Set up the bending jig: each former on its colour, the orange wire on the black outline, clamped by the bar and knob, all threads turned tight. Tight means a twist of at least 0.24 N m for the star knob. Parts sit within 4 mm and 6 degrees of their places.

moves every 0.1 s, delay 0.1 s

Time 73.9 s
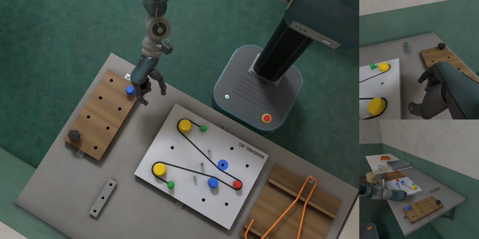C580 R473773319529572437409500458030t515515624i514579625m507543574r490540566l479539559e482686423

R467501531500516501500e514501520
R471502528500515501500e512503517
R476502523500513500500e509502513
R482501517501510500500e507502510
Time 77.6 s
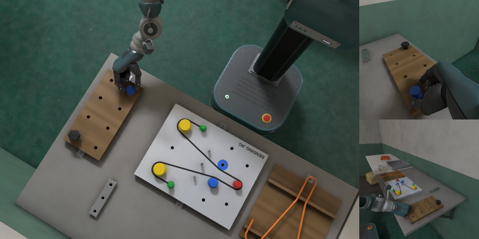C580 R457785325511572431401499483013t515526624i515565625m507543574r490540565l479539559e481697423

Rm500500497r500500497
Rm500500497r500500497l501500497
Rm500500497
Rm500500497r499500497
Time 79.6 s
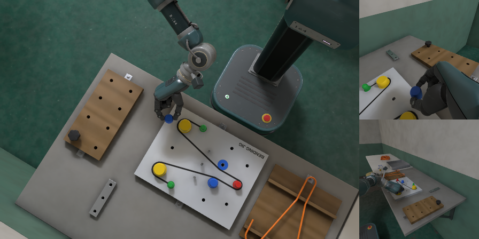C580 R497771294500573431400501501013t515526624i515565625m507545563r489542556l478542551e471720389

R547502464500506501500e512543429
R548502464500506501500e525553437
R548502464500506501500e536558445
R547502465499506500500e545557452
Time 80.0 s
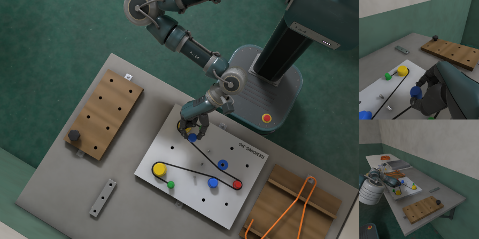C580 R513772281495573432400500508013t515526624i515565625m507545563r489542556l478542551e480740362

R542502469499505500500e546549462
R535502474500504501500e555555482
R528503480500503501500e560555496
R523509485500503500500e553544501
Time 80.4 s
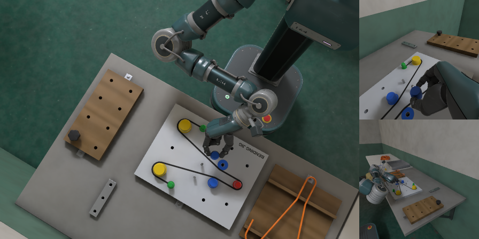C580 R528773269490573432401500515013t515526624i515565625m507545563r489542556l478542551e502762352

R518513488e538527500
R511515492499501501500e523516503
R505514497e513510507
R502509500
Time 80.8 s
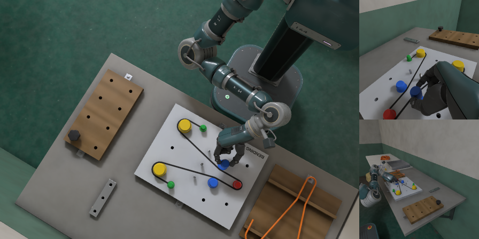C580 R534778265488573432402500518013t515526624i515565625m507545563r489542556l478542551e514770353

hold
hold
hold
R501499500
R499500500e503503504
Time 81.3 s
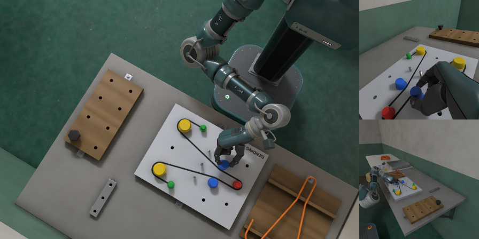C580 R534780265488572432402500518013t515526624i515565625m507545563r489542556l478542551e514770354

R499501500e506505506
R500503501e507506507
R501505501e506505506
R501506501
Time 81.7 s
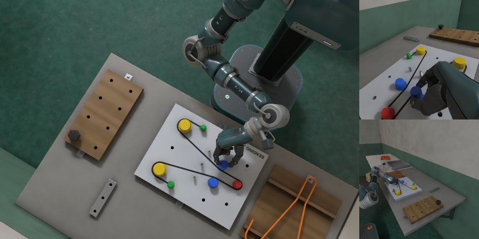C580 R533781265488572432402500518013t515526624i515565625m507545563r489542556l478542551e516772356

R501506500
R501506500
R501506500
R501505501
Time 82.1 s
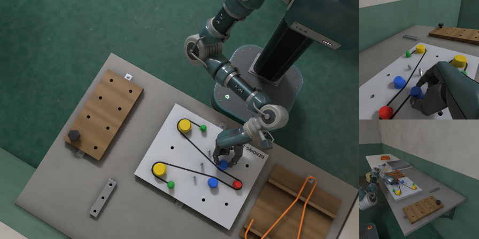C580 R533783265488572432402500518013t515526624i515565625m507545563r489542556l478542551e517773357

R501505501
hold
hold
hold
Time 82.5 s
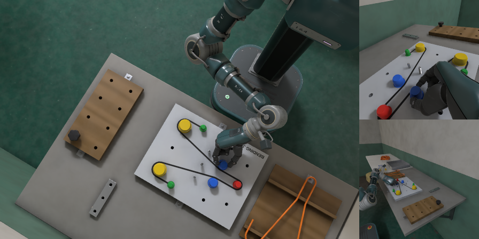C580 R533785265488572432402500518014t516525624i515566626m507545563r490542556l478542551e517773358

Rt500505499i501495499r500501500
Rt500501500i500499500r500501500
Rt500499500i500501500r500499500
Rt500499500i500501500r500499500
Rt500498500i500502500
Rt500497500i500503500
Rt500495500i500507500m500499503r500499502l500499501
Rt500496500m500499506r500498503l500500503
Rt500498500m499500506r500499506l500499504
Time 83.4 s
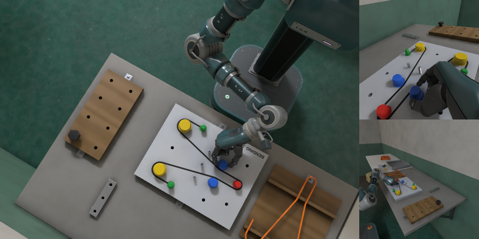C580 R533785265488572432402500518021t515521624i515571626m507544565r490541557l478541552e517773358

Rm499500506r500500504
Rm500500505r500500503l501497504
Rm500499503r500500502l501498503
R502497501m500500502r500500502l501499503
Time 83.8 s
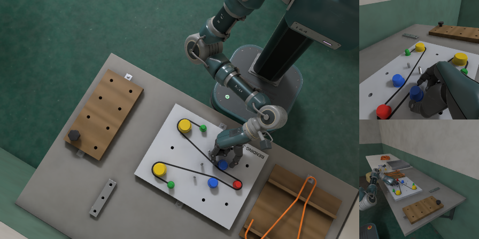C580 R533785265488572432402500518023t515520624i515574626m506543573r490540563l478539557e517773358

R502491503m500500502r500500502e505503502
R503482505r500500502e512506504
R503475507l500500501e518509505
R503471508e521509504
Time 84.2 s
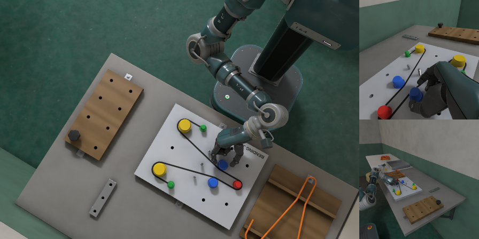C580 R533780266488572432402501518023t515520624i515574626m506543574r490540565l479539559e521775359

R503474508e518507502
R502480506e511503498
R501489503
hold
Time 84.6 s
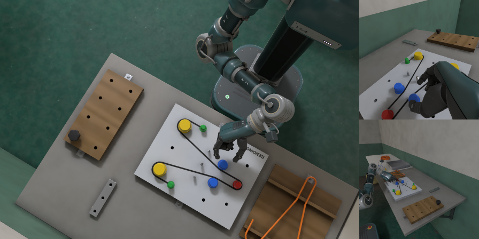C580 R534771269488573432402501518023t515520624i515574626m506543574r490540566l478539560e526777359

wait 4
R502500500
hold
hold
R501500500
hold
hold
hold
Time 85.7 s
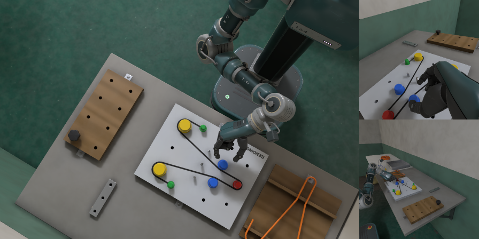C580 R534771269488572432402501518023t515520624i515574626m506543574r490540566l478539560e526777359

Rt499495501i499506501
Rt499485502i499517501
Rt500475500i500523500
Rt501475498i501524497
Rt500483497
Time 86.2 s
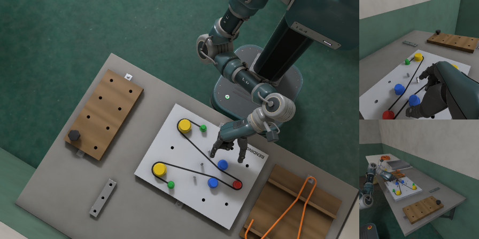C580 R534771269488572432402501518059t515496625i515598626m506543574r490540566l478539560e526777359

Rt500492498
hold
hold
R507501498502493501500t500504501i500497501
R512502496504486502500t500510501i500491501e497500506
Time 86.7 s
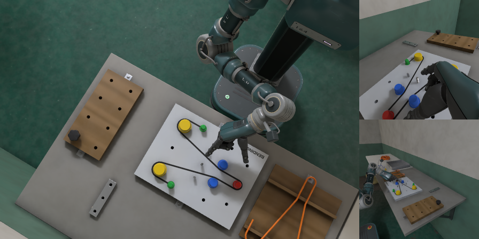C580 R534771269488573432402501517070t515488623i515605624m506543574r490540566l478539560e526777359

R515502495505481503500t500512501i500489501e500502508
R516501495505481503500t500511499i500488498e498501507
R515501494505481503500t500510494i500487490e491498504
R515501493505481503500t500511487i501486483e487495501
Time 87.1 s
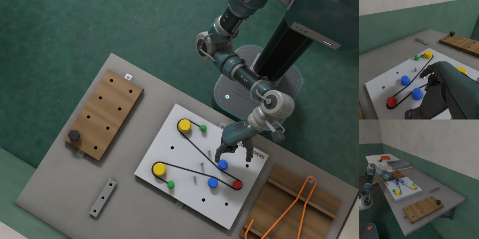C580 R540772267502577436400496492048t515503624i515590624m506543574r490540566l478539560e524777361

R515502494505481502500t501511484i501491486e486494500
R515502494504481502500t500504491i500497493e486494499
R515502494504481503500t499502497i499501500e486494497
R515502494505481503500t499503499i500498500m500500499r500500499l501500499e487493495
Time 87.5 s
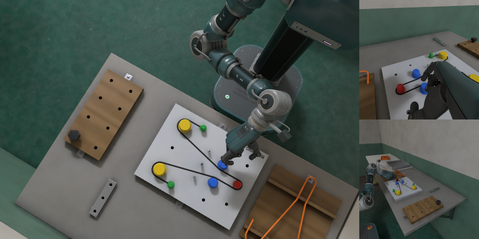C580 R546773264515581444406494466031t516514609i516578608m506543574r490540566l478539560e519775361

R516501493505482502500t500501498i500499499m500501500r500500501l501500500e487492494
R515501493505482502500t500500501i500499500r500500501
R515501493505481503500t501503499i501496498m500500498r500501498l500501499
R515501493504481503500t501501498i500500499m500499500r500501500l500501500
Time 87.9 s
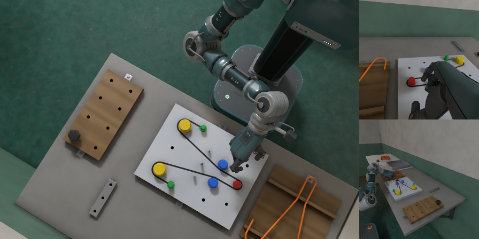C580 R552774262525586455419493442030t515515609i516577608m506544574r490540566l479539559e514772358

R516501493504481502500m500500501r500500501
R516502493505482502500t500499499m500500501l500500501
R516502493505481503500
R516502493505481503500
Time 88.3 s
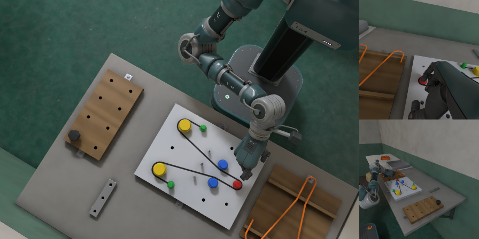C580 R559775259532589468437495423028t516517607i516577607m506544574r490540566l479540560e511768353

R516502493505481502500e490488485
R516501493504482502500e491488484
R516501493503482503500
R517501493502481504500
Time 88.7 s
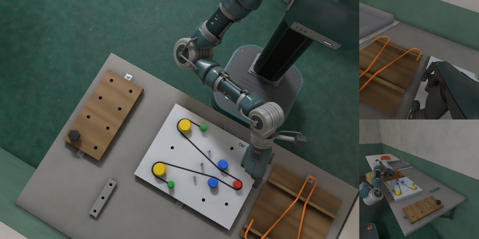C580 R565776257534592483460498409028t516516607i516577607m506544574r490540566l479540560e508764347

R517501493500481504500
R517502494499482505500
R517502495498482505500
R517502494498481505500
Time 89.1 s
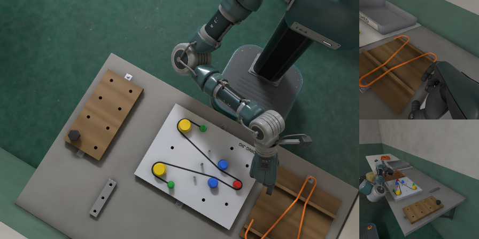C580 R571777255531595492485497401028t516516607i516577607m506544574r490540566l479540560e507760342

R517503494498481505500
R517502494498481505500
R517502495498481505500
R517501494498482505500
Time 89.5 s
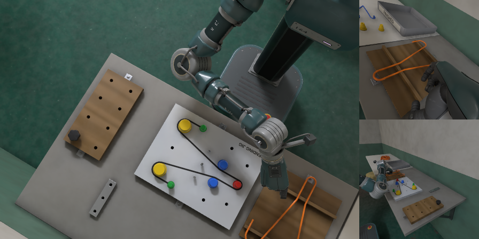C580 R578778253525597497513494401028t516516607i516577607m506544574r490540566l479540560e507757336

R518502494498482505500
R518502494498481505500
R517502495498481505500e502485482
R517502495498482504500e500481480
